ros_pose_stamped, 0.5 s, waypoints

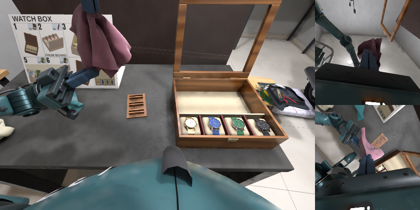R 391 159 368, 1 16 -99, 94 -34 -4, 2. L 366 193 236, 27 -90 34, 96 29 0, 2. Base. Head 6 49. Camera 107 8 429, 66 7 -75, 10 -100 0
right_pose: {position: {x: 0.3909, y: 0.1591, z: 0.3680}, orientation: {x: -0.816, y: -0.572, z: -0.052, w: 0.063}}
right_gripper: {position: 0.0018}
left_pose: {position: {x: 0.3662, y: 0.1935, z: 0.2364}, orientation: {x: 0.341, y: 0.460, z: -0.490, w: 0.657}}
left_gripper: {position: 0.0017}
base: {forward: 0.0000, left: 0.0000, turn_left: 0.000}
head: {pan: 0.100, tilt: 0.851}

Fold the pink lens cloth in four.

right_pose: {position: {x: 0.3905, y: 0.1480, z: 0.3723}, orientation: {x: -0.813, y: -0.571, z: -0.080, w: 0.082}}
right_gripper: {position: 0.0261}
left_pose: {position: {x: 0.3693, y: 0.2163, z: 0.2576}, orientation: {x: 0.406, y: 0.523, z: -0.458, w: 0.593}}
left_gripper: {position: 0.0005}
base: {forward: -0.0001, left: 0.0001, turn_left: 0.000}
head: {pan: 0.101, tilt: 0.851}
